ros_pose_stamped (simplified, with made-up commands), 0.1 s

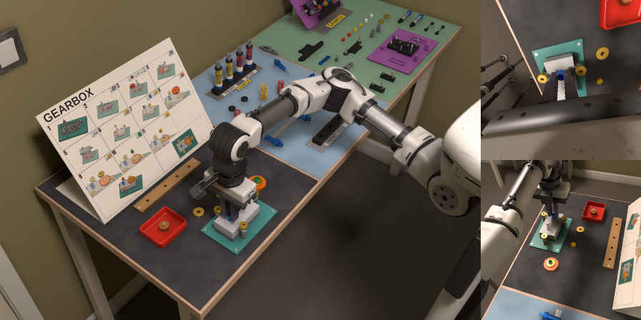R 562 375 68, 0 0 -100, 98 21 0, 13. Camera -7 815 952, 55 -45 -70, -64 -77 0
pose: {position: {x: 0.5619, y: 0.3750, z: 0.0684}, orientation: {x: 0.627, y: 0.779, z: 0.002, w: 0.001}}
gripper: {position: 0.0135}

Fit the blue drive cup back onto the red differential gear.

pose: {position: {x: 0.5627, y: 0.3744, z: 0.0599}, orientation: {x: 0.627, y: 0.779, z: 0.000, w: 0.001}}
gripper: {position: 0.0000}
